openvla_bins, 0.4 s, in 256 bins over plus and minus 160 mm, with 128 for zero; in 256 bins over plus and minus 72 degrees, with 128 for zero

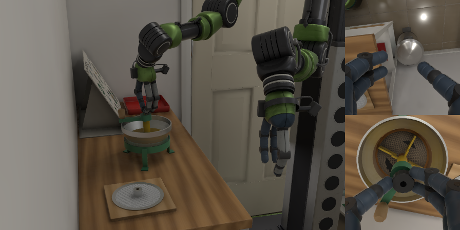R -85 -26 1232, 2 94 33, 56 26 -78, 21, tips 0 -20 145, 12 17 146, -12 18 146. L 211 97 794, 1 94 34, 3 34 -94, 39, tips 0 29 146, 12 -28 147, -12 -27 147. Base. Camera 569, -1 -94 -34

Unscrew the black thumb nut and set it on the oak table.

128 128 128 127 53 101 12 128 128 128 128 128 128 128 128 128 128 128 128 128 128 128 81 128 128 128 128 128 128 128 128 128 128 128 128
